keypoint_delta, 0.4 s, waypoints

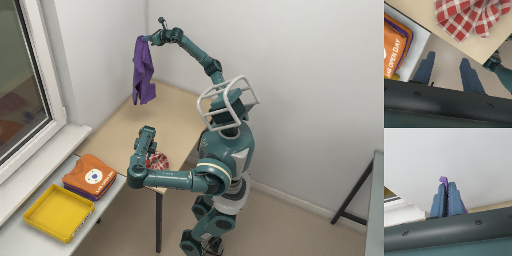R -186 1009 1688, -84 38 39, 43 4 90, 5. L -155 1437 1221, -15 98 11, 98 16 -11, 44. Base. Camera 1649, 5 70 71, 100 -7 0

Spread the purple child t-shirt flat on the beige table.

R500500499498499496502499504 L500500499500500501500500501 B500490506
